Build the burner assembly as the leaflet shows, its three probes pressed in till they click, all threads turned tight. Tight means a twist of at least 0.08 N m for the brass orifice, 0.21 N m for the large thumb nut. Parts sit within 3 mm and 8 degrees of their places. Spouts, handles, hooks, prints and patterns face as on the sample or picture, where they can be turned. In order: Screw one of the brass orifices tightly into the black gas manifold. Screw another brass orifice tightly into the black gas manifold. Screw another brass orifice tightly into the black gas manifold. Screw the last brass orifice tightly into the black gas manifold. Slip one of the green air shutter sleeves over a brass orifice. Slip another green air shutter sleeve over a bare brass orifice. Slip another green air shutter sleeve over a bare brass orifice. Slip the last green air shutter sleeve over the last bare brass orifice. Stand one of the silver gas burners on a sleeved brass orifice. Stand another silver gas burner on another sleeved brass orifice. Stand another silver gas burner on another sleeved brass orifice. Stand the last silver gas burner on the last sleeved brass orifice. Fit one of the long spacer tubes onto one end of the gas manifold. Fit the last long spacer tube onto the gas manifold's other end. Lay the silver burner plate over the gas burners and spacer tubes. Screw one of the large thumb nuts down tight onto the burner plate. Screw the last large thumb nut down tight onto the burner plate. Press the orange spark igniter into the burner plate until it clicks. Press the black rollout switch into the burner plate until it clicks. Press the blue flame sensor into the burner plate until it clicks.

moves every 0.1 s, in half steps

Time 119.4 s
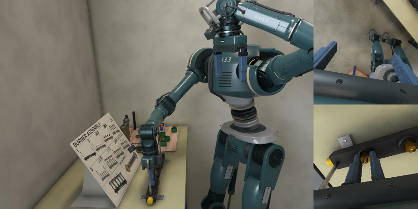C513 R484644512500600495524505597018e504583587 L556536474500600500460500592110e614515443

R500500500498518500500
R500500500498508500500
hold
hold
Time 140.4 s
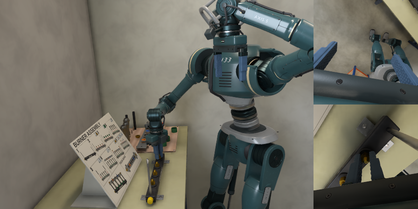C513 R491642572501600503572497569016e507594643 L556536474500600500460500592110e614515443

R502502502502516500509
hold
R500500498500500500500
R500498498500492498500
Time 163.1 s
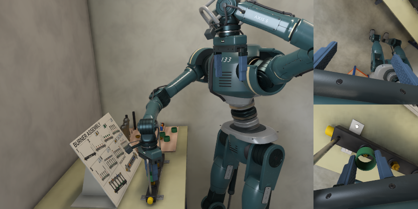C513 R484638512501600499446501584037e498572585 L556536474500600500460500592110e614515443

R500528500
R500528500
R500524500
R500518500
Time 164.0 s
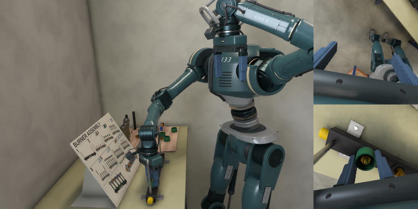C513 R484644512501600499445501584040e500574584 L556536474500600500460500592110e614515443

hold
hold
hold
hold
R500484500
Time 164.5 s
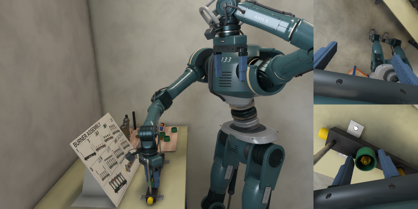C513 R484644512501600499445501584050e500574584 L556536474500600500460500592110e614515443

R500464502
R500434508
R499414522500502500505
R502414547500506500500
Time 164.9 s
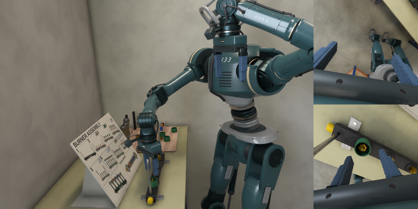C513 R484632514501600499446501584053e495570588 L556536474500600500460500592110e614515443

R504428575500510500500
R506446593500510500500
R509460602502512500500
R510468606502512498500
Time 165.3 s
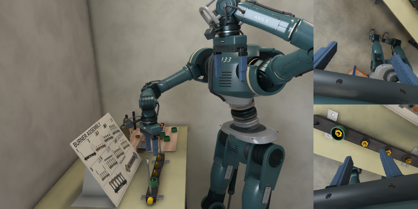C513 R486618536500600499453501588055e487567608 L556536474500600500460500592110e614515443

R510468606500512498500
R508466606500512498500
R508466606500512498500
R508468606502512498500
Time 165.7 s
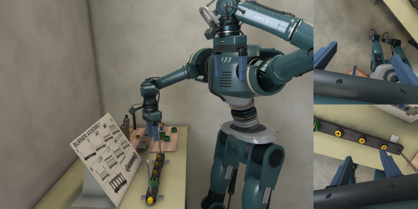C513 R488610558500600499461502592055e486565630 L556536474500600500460500592110e614515443

R510468605502512498500
R510468606502512500500
R509470608500512500500
R509480610500512498500
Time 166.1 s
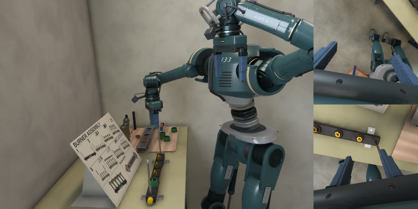C513 R490604581500600499469501595055e490561652 L556536474500600500460500592110e614515443

R509492608500512498500
R508502604500512498500
R508512596500510498500
R507532592502510498500
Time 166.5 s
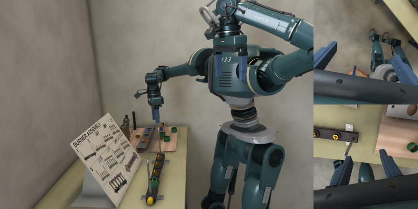C513 R492605602501600499477502597055e503555674 L556536474500600500460500592110e614515443

R507550592502510500500
R509560592500510500500
R511560592500510500500
R513560591500510500500
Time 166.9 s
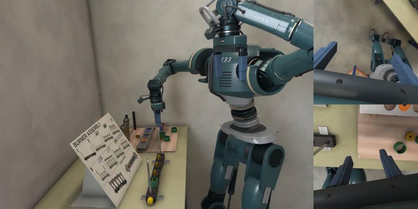C513 R493616619501600499484501599055e519546688 L556536474500600500460500592110e614515443

R519560590500510500500
R526560589502510500500
R530558588502508500500
R533556583500508500500
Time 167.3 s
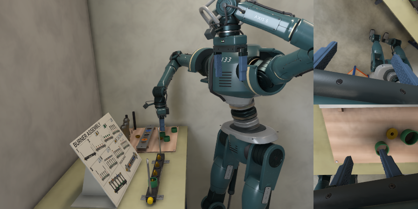C513 R500630640501600499491501600055e531536694 L556536474500600500460500592110e614515443

R535552573500508500500
R524544548500506500500
R511534523
R503520507
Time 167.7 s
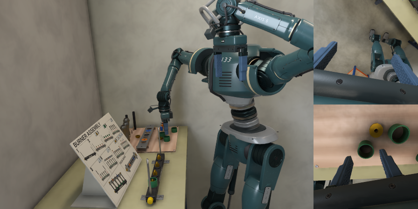C513 R504639649500600499495501600055e534532695 L556536474500600500460500592110e614515443

hold
hold
hold
R498520498
R498538500
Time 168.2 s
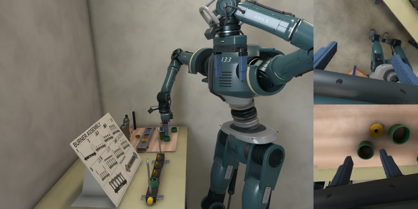C513 R504639649500600499495501600055e533533694 L556536474500600500460500592110e614515443

R500546500
R500540500
R500526500
R500512500
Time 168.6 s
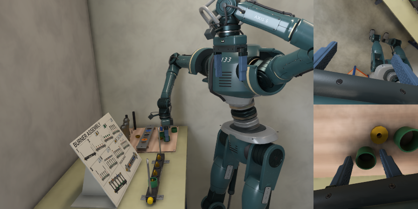C513 R504649649501600499495501600055e529539693 L556536474500600500460500592110e614515443

hold
hold
R500500500502500500460
R500500500502500500460
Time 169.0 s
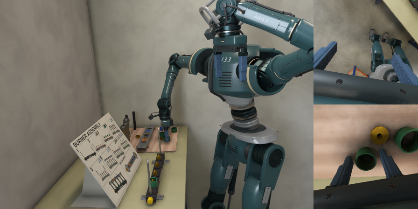C513 R504649649500600500495501600053e529539693 L556536474500600500460500592110e614515443

R500500500500500500460
R500498500500500500460
R500500500500500500463
hold
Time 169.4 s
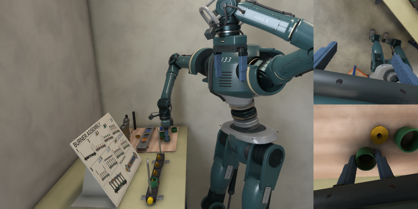C513 R504649649500600500495500600037e529539693 L556536474500600500460500592110e614515443

R500500500
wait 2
R500482500
R498462498
R491446484
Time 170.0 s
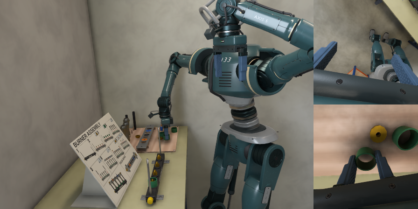C513 R504645649500600500495500600037e530537694 L555536474500600500460500592110e614515443

R481438467
R469436444
R463436424
R466436411
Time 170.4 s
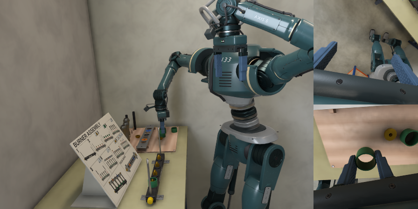C513 R498632638500600500495500600037e529538693 L556536474500600500460500592110e614515443

R472434410
R481434408
R487434407
R490436406500502500500e429540450
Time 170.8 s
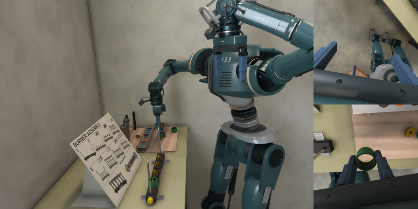C513 R494618619501600500495500600037e518548687 L556536474500600500460500592110e614515443

R492436406e423534438
R492438406e424534428
R493446402
R491460398
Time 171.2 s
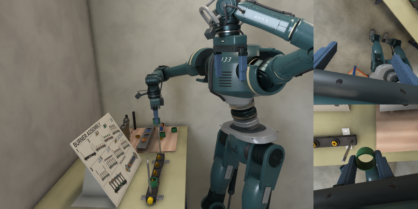C513 R492606601501600500495500600037e502555672 L556536474500600500460500592110e614515443

R493478392
R493508392
R492532394
R492550396
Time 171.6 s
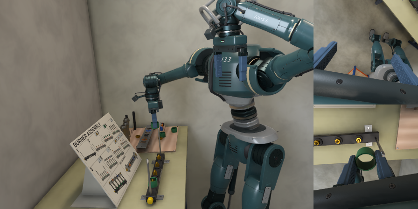C513 R490605576501600501495499600037e490562649 L556536474500600500460500592110e614515443

R493558400
R493560402
R493560402
R493562402
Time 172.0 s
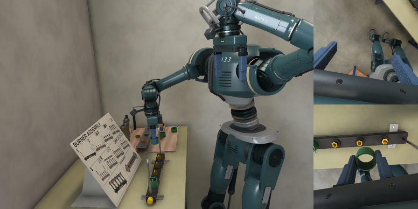C513 R488617554501600501496499600037e487569628 L556536474500600500460500592110e614515443

R492564404
R493562408
R495560419
R497556448498498500500
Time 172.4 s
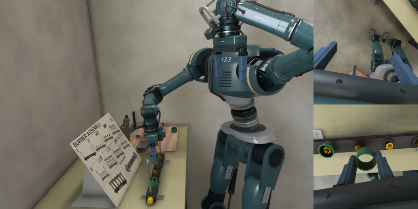C513 R487630535501600501496499600037e490574609 L556536474500600500460500592110e614515443

R496546479
R497526497
hold
hold
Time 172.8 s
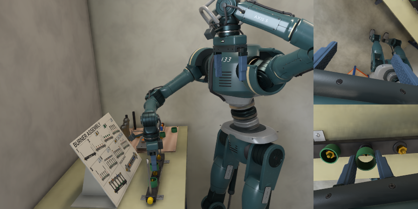C513 R486636532501600500495500600037e492576606 L556536474500600500461500592110e614515443

hold
R500512500
R500524502500500502500
R500530500
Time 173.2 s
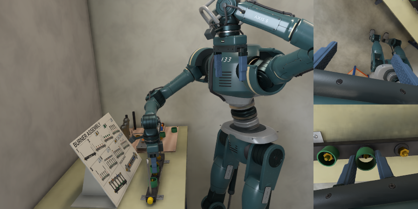C513 R486639532500600500495500600037e492577606 L556536474500600500460500592110e614515443

R500528500
R502524500
R500518502
R500510500
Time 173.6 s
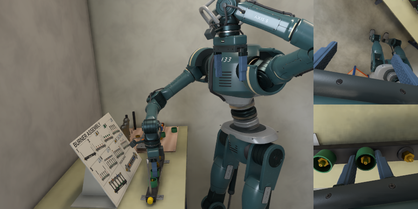C513 R486644532500600500495500600037e494579606 L556536474500600500460500592110e614515443

hold
hold
R500502500500500500512
hold
hold
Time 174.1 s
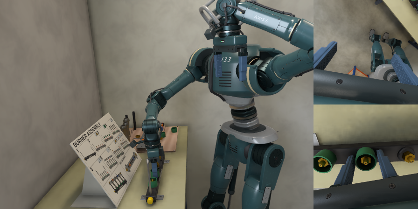C513 R486644532500600499495501600049e494579606 L556536474500600500460500592110e614515443

hold
hold
hold
R500482500
R500462500
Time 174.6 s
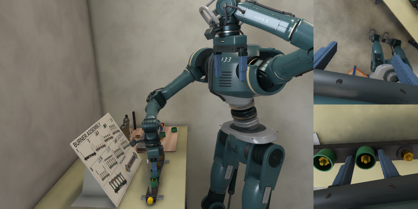C513 R486642532500600499495501600049e493579606 L556536474500600500460500592110e614515443

R500432500
R501412506500500500506
R502412529
R504424558
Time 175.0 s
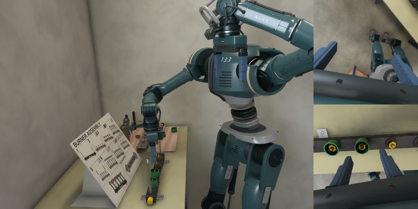C513 R487624536500600499495501600055e489573610 L556536474500600500460500592110e614515443

R505432579
R506434587
R507436590502498498500
R507436592502496498500e492464582
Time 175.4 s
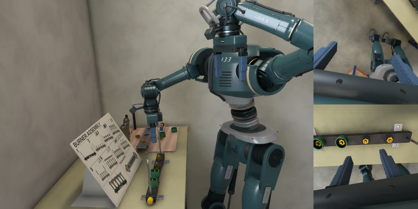C513 R488610555500600499494501600055e486567626 L556536474500600500460500592110e614515443

R505434591500492500500e493442589
R505436591500490500500e501442590
R508448596502488498500
R509462602502486498500
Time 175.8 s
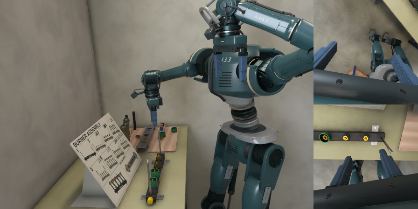C513 R490598575500600500486500599055e487557646 L556536474500600500460500592110e614515443

R507478608500486498500
R508494612500486498500
R508506612500484500500
R509514610500484500500
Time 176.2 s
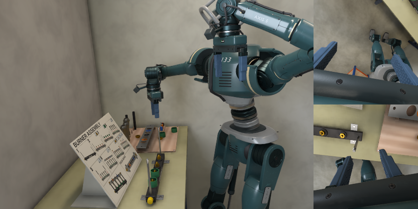C513 R492597599499600499475501597055e499552670 L556536474500600500460500592110e614515443

R508524606502486500500
R508536604502486500500
R508542604500486498500
R508542606500486498500
